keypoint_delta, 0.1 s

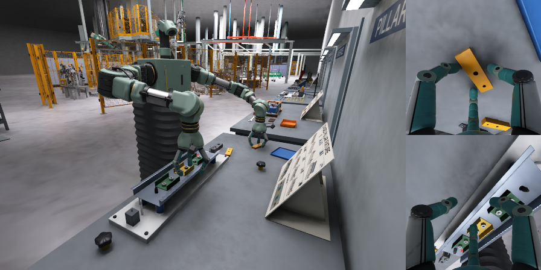R -42 357 642, 0 100 1, -92 0 38, 69, tips 0 -42 147, 37 21 147, -37 21 146. L 359 471 1182, 0 100 0, 61 0 -80, 60, tips 0 38 146, 33 -19 146, -33 -19 146. Base. Camera 492, 0 33 94, 100 -1 0

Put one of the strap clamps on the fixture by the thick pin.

R500500500505500498496500502t500500500i500500500m500500500 L500506500497500503503500496t500500500i501500500m501500500 B500500500
